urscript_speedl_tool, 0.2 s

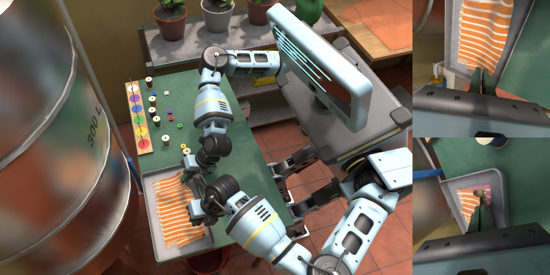R -74 938 461, -54 83 -15, 79 56 24, 2. L -27 899 293, -34 93 -9, 90 36 27, 5. Base. Camera 983, 0 82 57, 100 0 0

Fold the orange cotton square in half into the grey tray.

speedl(in_tool([0.000, 0.000, 0.000, 0.00, 0.00, 0.00]), a=5) # right
rq_move(245) # right
speedl(in_tool([0.007, -0.079, 0.026, -0.33, 0.01, -0.01]), a=5) # left
rq_move(237) # left
set_base([0.000, 0.000, 0.00])
